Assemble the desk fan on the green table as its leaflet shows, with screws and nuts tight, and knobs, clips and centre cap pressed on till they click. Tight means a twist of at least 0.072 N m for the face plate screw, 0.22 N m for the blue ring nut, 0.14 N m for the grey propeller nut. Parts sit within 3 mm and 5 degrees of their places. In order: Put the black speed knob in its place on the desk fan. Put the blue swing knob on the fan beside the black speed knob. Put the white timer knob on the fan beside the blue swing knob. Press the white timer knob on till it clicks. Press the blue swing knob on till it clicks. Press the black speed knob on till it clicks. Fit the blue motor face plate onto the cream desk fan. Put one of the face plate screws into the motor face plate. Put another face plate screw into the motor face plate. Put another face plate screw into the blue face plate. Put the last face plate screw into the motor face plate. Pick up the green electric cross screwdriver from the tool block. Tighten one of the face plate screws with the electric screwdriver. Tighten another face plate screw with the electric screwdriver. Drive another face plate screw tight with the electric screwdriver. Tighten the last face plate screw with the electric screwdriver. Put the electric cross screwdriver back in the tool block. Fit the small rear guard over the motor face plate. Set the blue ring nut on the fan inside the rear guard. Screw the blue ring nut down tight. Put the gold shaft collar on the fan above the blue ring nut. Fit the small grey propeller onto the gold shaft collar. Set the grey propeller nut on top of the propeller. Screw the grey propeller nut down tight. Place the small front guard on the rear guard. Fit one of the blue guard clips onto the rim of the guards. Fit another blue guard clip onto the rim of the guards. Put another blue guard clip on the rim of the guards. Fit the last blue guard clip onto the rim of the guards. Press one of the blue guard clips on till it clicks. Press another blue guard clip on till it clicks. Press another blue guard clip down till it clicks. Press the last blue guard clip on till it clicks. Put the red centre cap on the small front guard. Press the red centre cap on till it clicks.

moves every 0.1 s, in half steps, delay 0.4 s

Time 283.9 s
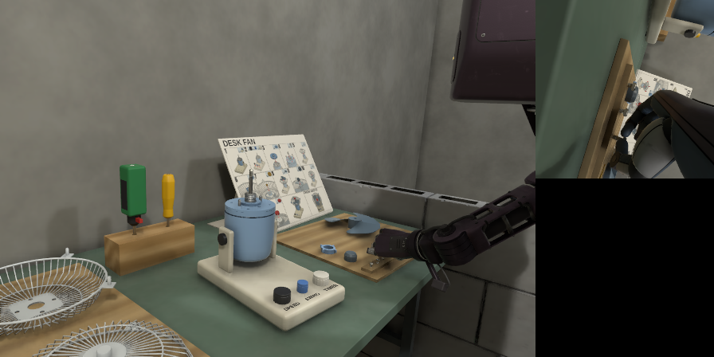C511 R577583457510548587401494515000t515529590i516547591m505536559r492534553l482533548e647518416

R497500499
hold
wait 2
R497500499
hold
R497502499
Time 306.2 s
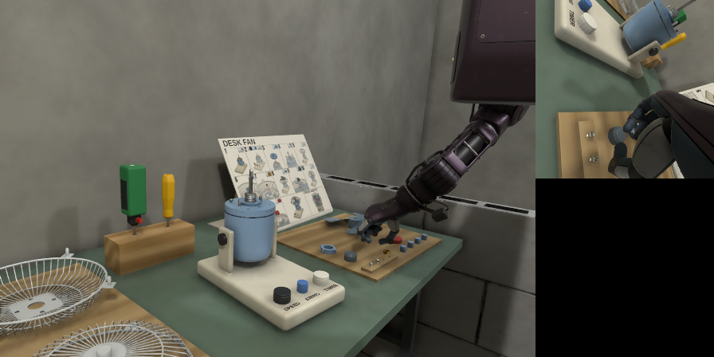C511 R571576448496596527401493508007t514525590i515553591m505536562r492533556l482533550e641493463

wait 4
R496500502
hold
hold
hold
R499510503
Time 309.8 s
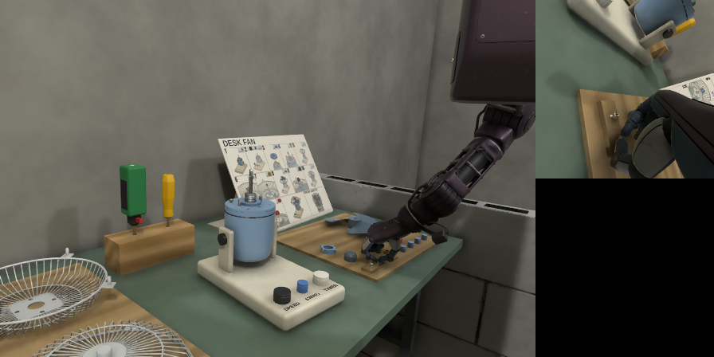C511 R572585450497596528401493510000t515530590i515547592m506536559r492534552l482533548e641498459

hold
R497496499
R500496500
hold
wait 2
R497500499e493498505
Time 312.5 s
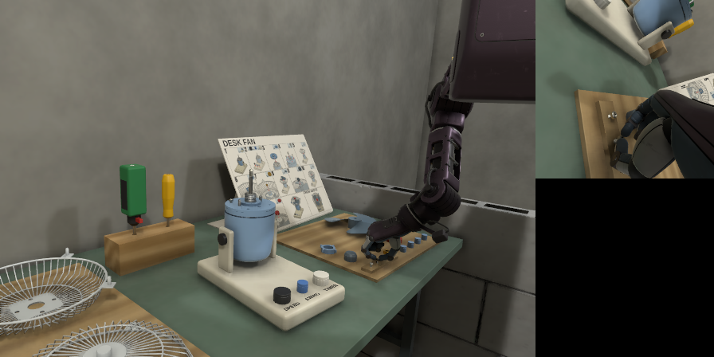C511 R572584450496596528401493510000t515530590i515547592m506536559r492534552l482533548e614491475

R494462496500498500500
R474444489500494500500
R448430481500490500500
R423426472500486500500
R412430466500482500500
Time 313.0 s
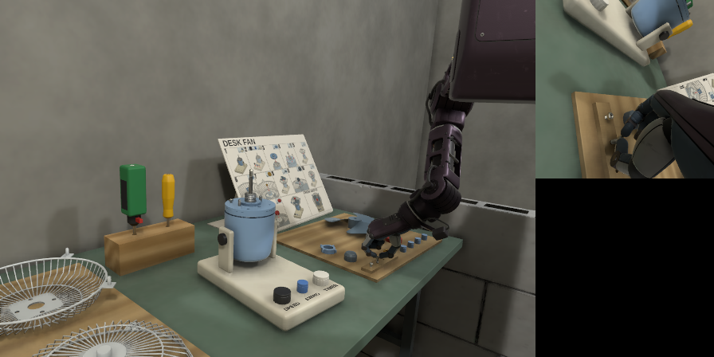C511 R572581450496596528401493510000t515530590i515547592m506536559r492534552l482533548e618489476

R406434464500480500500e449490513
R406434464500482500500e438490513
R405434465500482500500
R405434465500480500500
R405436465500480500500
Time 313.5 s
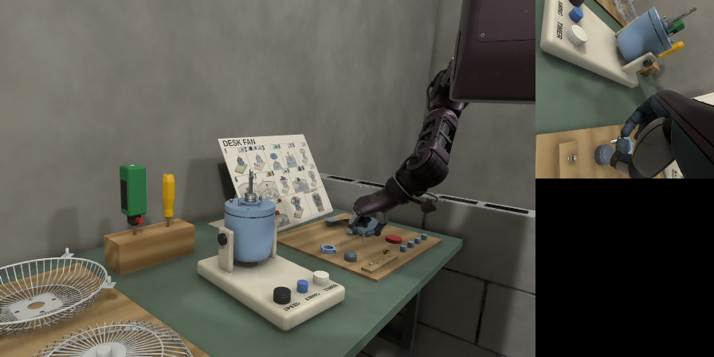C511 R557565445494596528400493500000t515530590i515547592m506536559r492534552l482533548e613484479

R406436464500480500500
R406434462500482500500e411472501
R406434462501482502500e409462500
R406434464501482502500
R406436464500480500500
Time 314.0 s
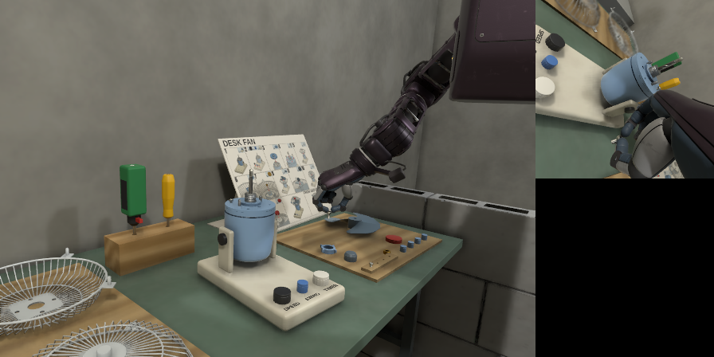C511 R535550437490596526401494484000t515530590i515547592m506536559r492534552l482533548e595481481

R406436464500480500500t499501500i500498499
R406444464500482500500
R417480468498484501500
R430522473498486501500
R460556482e469530478
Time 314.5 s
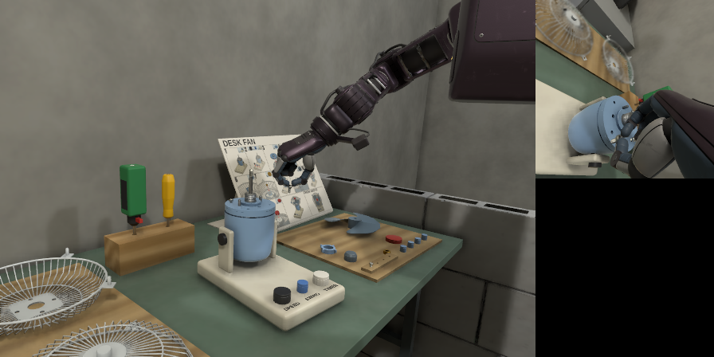C511 R513535429485596525405493469000t515530590i515547592m506536559r492534552l482533548e574472479

R483566492501496502500t500502499
R499560498
R504544498
R501524497
hold
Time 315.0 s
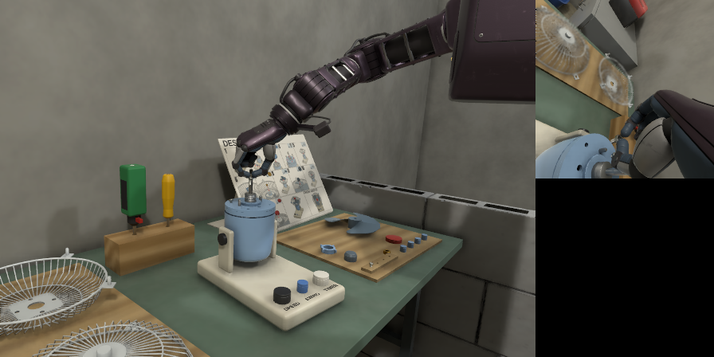C511 R496536423483596522409493459000t514530590i516546591m506536559r492534552l482533548e563473474

hold
R501500497
hold
R502500499496498495500
R501502502486492487500
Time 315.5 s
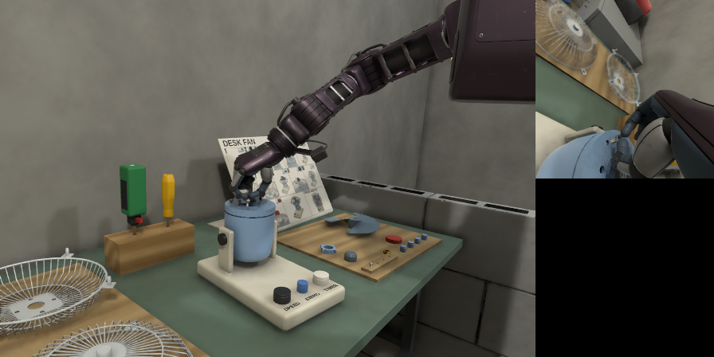C511 R497544423482596523409493459000t514530590i516546591m506536559r492534552l482533548e563477473

R501504502480490483500
R499504503480490484500
R500502500486494488500
R499500498493496494500
hold
hold
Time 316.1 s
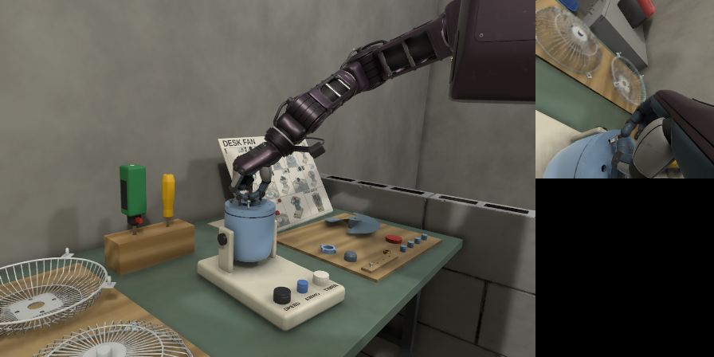C511 R497545423489599513411496455000t514530590i516546591m506536559r492534552l482533548e563473474

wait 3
R503498497
hold
hold
R501500497
hold
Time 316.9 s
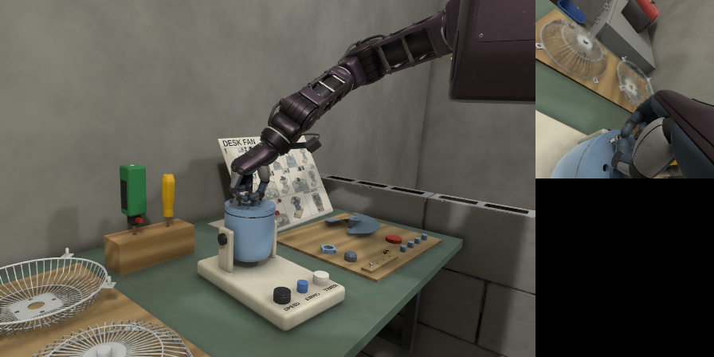C511 R497545423492599509412497453000t514530590i516546591m506536559r492534552l482533548e562472474

hold
R499500498
R497500499
hold
R497500497
R498504496
R499506498
R501508497
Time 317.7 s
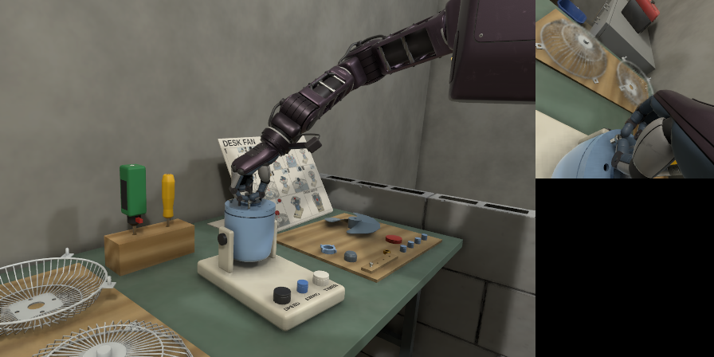C511 R497545423492599509412497453000t514530590i516546591m506536559r492534552l482533548e562472474

R502508499
R501508497
hold
R499500498t501502499i500499500
hold
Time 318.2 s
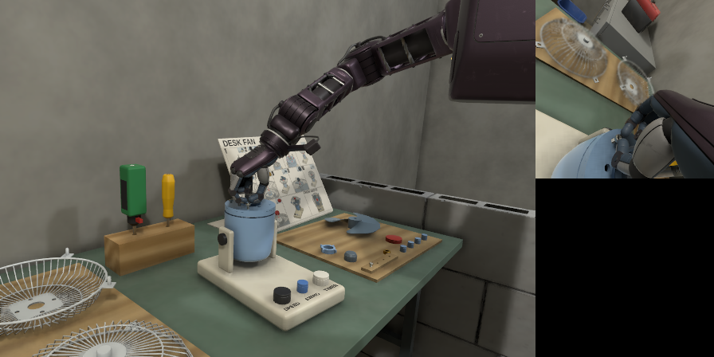C511 R497547423492599508412497453000t514530590i516546591m506536559r492534552l482533548e562473473

hold
Rt500501500
Rt499500500i500500499
Rt500498500i500502500
Rt500495500i500505500
Ri499506500m500500501
Ri499505500m500500502r500500502l500500501
hold
Rt501500500m500500502
Rr500500501l500500501
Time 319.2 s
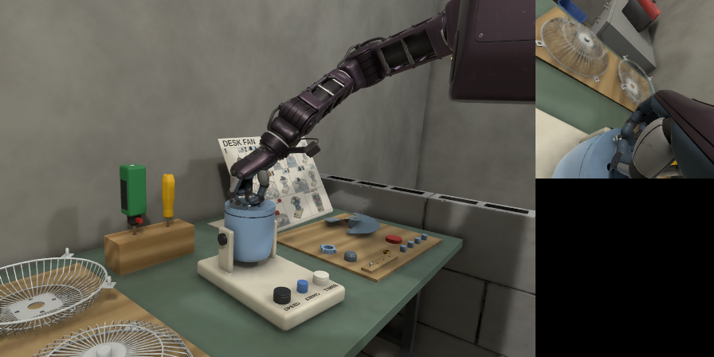C511 R497547423492599509412497453003t514528590i515549592m506536559r492534552l482533548e562473473

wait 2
Rr500500501l501500501
R501488497
R501468497
R501442497e499454509
R500420496m500500501e498432510
R500410496e499424509
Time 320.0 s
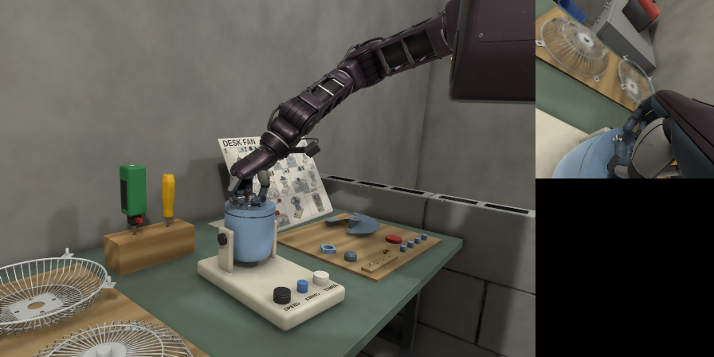C511 R497547423492599509412497453007t515526590i515553592m506536562r492534555l482533550e562473473

R501414497e506434508
R501430497
R501448497
R501466497
hold
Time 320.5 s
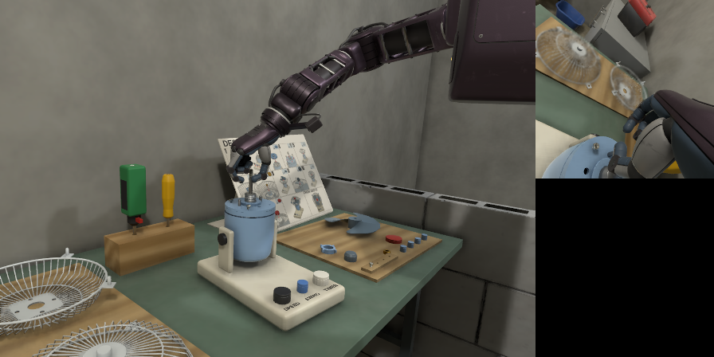C511 R497532423492599509412497453006t515526590i515553592m506536562r492534556l482533550e563459475

R499494498
hold
hold
hold
B497505498
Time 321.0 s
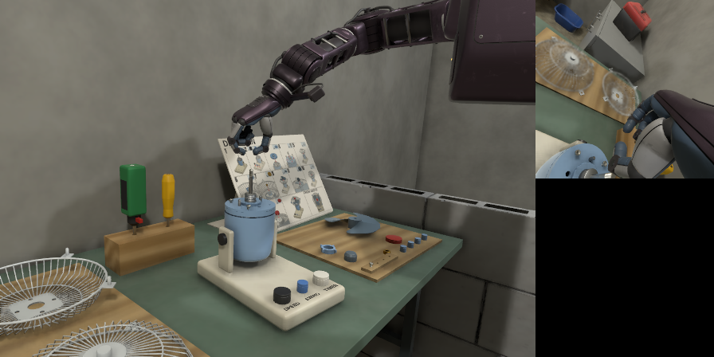C511 R497522423492599509412497453006t515526590i515553592m506536562r492534556l482533550e564454476

B493514496
B488524492
B483534489
B479543486
B476550484
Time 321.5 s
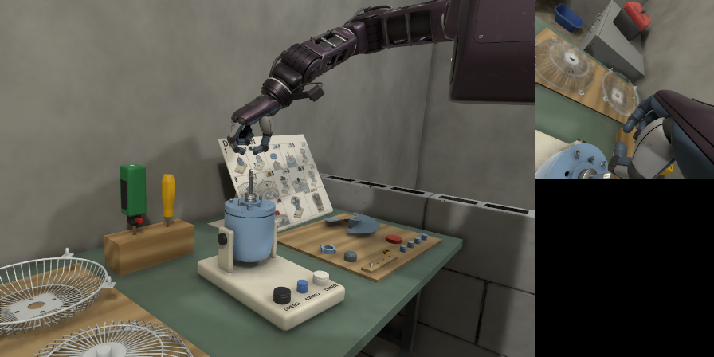C511 R497522423492599508411497454006t515526590i515553592m506536562r492534556l482533550e564454473

R501500497 B473556481
B470560480
B469563479
B469563480
B470563480
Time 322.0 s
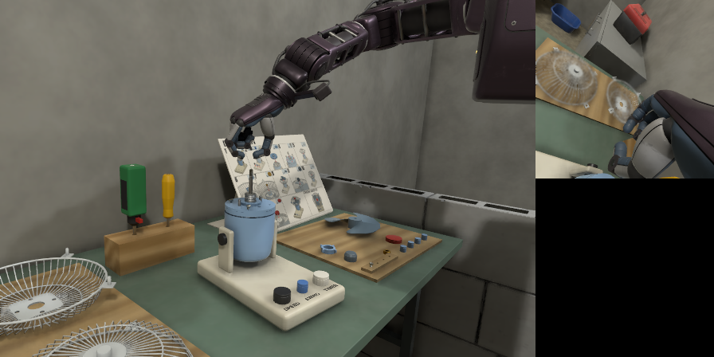C511 R498522404493599509409497458006t515526590i515553592m506536562r492534556l482533550e567454450

B470561480
B473555482
B476549484
B479542486
B483534489
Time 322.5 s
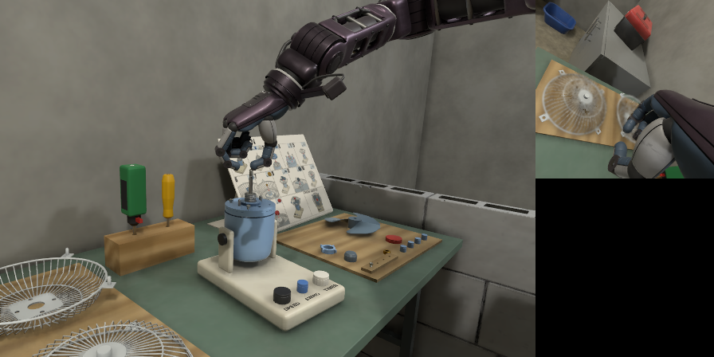C511 R497522375493599509407497464006t515526590i515553592m506536562r492534556l482533550e570454416

B488523492
B494513495
hold
hold
hold
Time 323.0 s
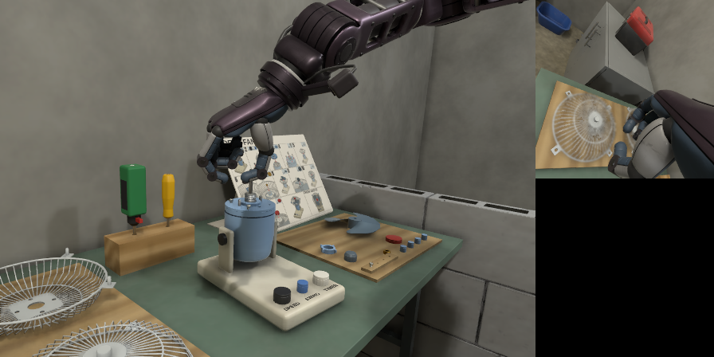C511 R496522355494599510405497469006t515526590i515553592m506536562r492534556l482533550e571454395

hold
hold
R511506511500508500500
R526518530500516500500
R546532557500526500500
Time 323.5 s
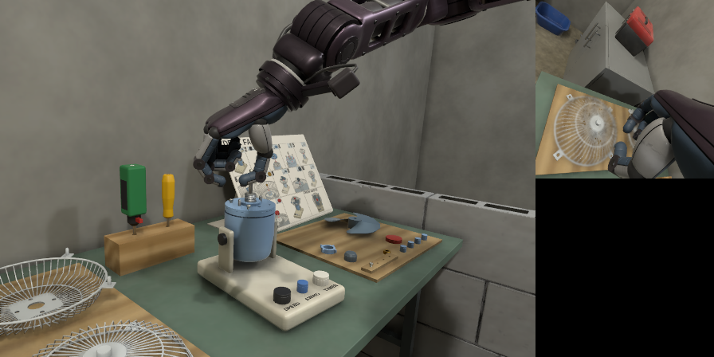C511 R496522355494599510405497470006t515526590i515553592m506536562r492534556l482533550e571454394

R558542569501534502500
R564548579499538503500
R567550580501540502500
R568550582501540502500e583534502
R568550582501540502500e577526498
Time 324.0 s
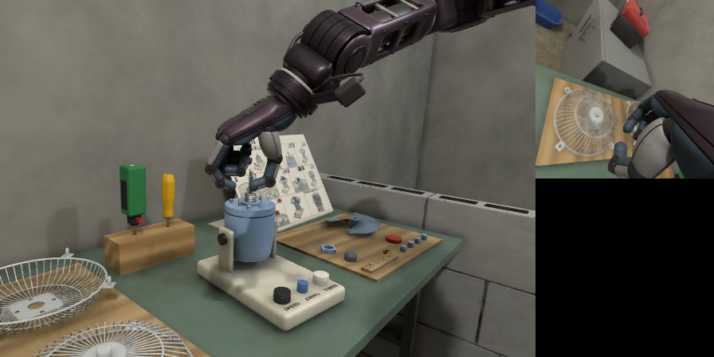C511 R501526362495599510402497481006t515526590i515553592m506536562r492534556l482533550e581459396

R566550585501540502500
R566552585500542500500
R566552585500542500500
R566550585501540502500
R568550584501540502500
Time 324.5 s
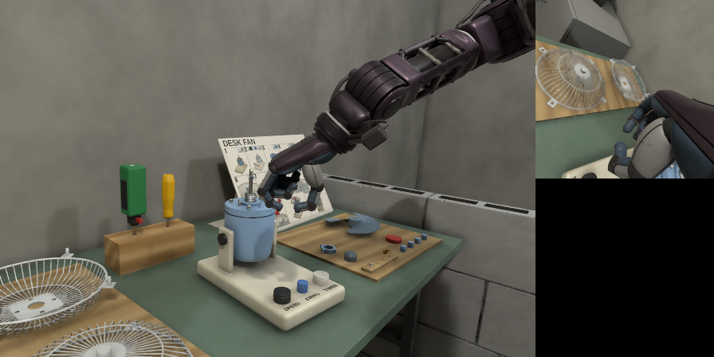C511 R517538381496599511401495513006t515526590i515553592m506536562r492534556l482533550e600467397

R568550584501540502500e539512490
R566550585501540502500
R566550585501542502500
R568552584501542502500
R568550584499542503500
